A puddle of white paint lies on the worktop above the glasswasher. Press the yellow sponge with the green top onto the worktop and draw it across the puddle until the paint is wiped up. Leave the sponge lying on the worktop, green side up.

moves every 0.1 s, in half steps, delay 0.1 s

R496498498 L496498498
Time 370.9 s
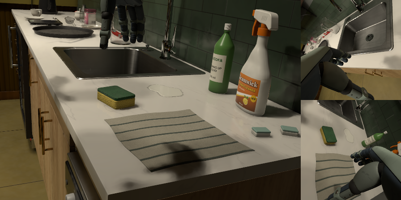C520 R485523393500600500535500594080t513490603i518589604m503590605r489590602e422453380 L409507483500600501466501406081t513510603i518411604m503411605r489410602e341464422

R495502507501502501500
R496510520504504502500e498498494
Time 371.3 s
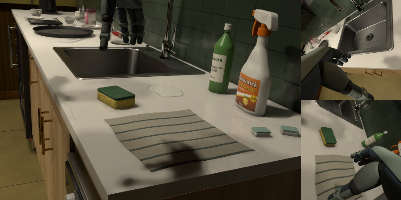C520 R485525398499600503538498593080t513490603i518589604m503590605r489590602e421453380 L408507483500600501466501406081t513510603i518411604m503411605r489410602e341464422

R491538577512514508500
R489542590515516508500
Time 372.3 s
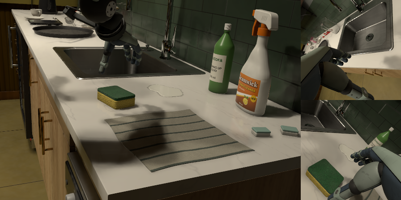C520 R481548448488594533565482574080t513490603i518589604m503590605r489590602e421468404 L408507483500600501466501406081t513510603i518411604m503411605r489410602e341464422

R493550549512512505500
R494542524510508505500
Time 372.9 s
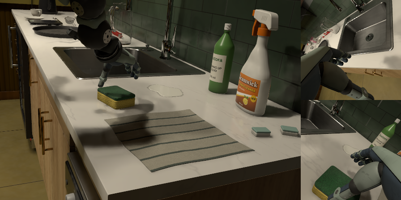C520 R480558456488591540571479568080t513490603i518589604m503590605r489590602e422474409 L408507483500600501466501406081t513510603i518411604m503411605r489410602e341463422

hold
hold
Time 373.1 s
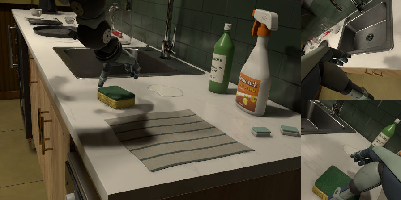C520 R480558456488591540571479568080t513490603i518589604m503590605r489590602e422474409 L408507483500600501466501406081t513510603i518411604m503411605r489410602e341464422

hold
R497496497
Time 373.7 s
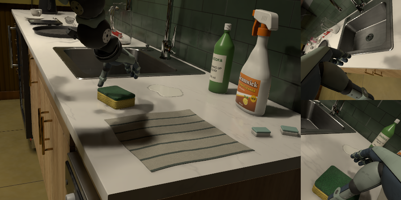C520 R480557456488591540571479568080t513490603i518589604m503590605r489590602e422474409 L408507483500600501466501406081t513510603i518411604m503411605r489410602e341464422

R497508497
R499522496t500502501i500498501m500498500r500498500
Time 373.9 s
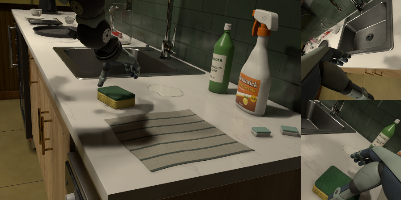C520 R480559456488591540571479568080t513490603i518589604m503590605r489590602e422474409 L408507483500600501466501406081t513510603i518411604m503411605r489410602e341464422

R499536496t500501500i500499500m500499500r500496500
R497544497t500509502i500495501m500497500r500494500
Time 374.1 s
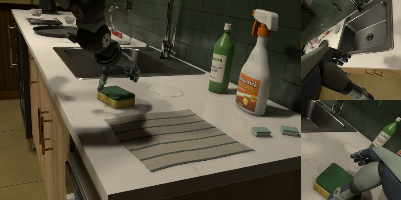C520 R480563455488591540571479568080t513491604i518587605m503588605r490587602e424476411 L408507483500600501466501406081t513510603i518411604m503411605r489410602e341464422

R497540497t500504501i500498501m500499500r500499500
R497528497t500506500i500496500m500496500r500498500e508526515
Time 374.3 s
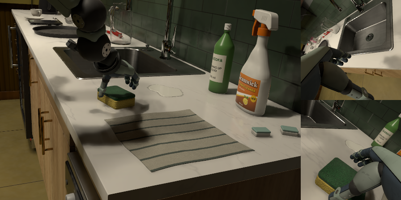C520 R480567455488591540571479568078t513495605i518585605m503587605r490585602e426479412 L409507483500600501466501406081t513510603i518411604m503411605r489410602e341464422

R496514498t500506500i500493500m500493500r500495500
Rt500509500i500491500m500490500r500491500
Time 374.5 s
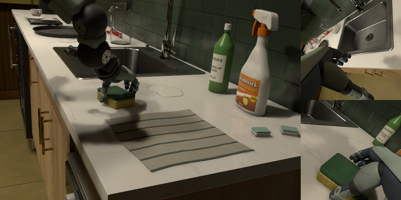C520 R480569455488591540570479568071t513499605i518581605m503584605r490583602e426481413 L409507483500600501466501406081t513510603i518411604m503411605r489410602e341464422

Rt500510500i500490500m500489500r500490500
Rt500511500i500490500m500489500r500489500
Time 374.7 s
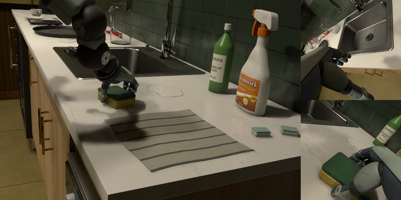C520 R480569455488591540570479568059t513504605i518575605m503576605r490575602e426481413 L408507483500600501466501406081t513510603i518411604m503411605r489410602e341464422

Rt500511500i500488500m500489500r500489500
Rt500508500i500496500m500498500r500495500
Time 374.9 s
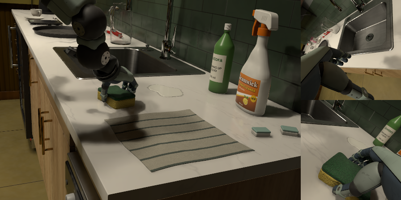C520 R480569455488591540570479568052t513506605i518571605m503571605r490571602e426481413 L408507483500600501466501406081t513510603i518411604m503411605r489410602e341464422

Rt501523497i500489499m500495499r500496500
Rt503537491i499481497m500491498r500497500
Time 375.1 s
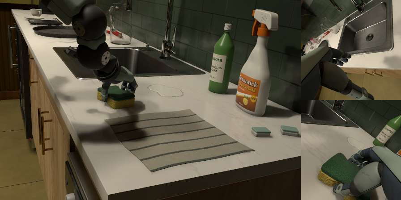C520 R480569455488591540571479568048t513510605i518570605m503571605r489570602e426481413 L408507483500600501466501406081t513510603i518411604m503411605r489410602e341464422

Rt503539488i499478496m500488498r500495500
Rt503532487i500479495m500486497r500492500
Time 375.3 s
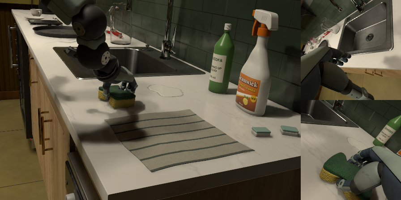C520 R480569455488591540571479568026t514525603i517562605m503566605r489569602e426481413 L408507483500600501466501406081t513510603i518411604m503411605r489410602e341464422

Rt501520492i500484496m500488498r500489500
R501488501t500509497i500489498m500492499r500489500
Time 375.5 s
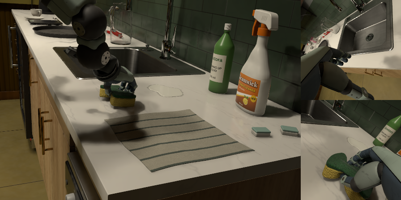C520 R480569455488591540571479568020t515528602i517560605m503561604r489564603e426481413 L408507483500600501466501406081t513510603i518411604m503411605r489410602e341464422

R507474505t499503500i500493499m500495500r500491499
R523464520501506499500t499502500i500494500
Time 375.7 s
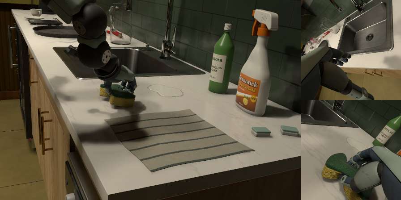C520 R481567456488591540571479568024t515524603i517560605m503561605r489561603e426480412 L409507483500600501466501406081t513510603i518411604m503411605r489410602e341464422

R540462536501514499500t499503500i500495500m500497500r501497499
R558468550500522500500t499504500i500496500m500498500
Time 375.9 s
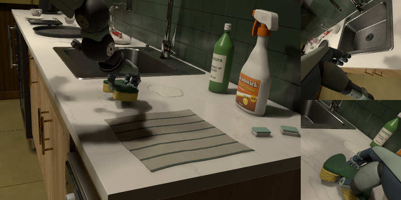C520 R487562461491591541575479563030t514518605i517561606m503560605r489561603e425479412 L408507483500600501466501406081t513510603i518411604m503411605r489410602e341464422

R570476561500528500500t499505499i500497499
R575484567500532500500t499506499r500498499
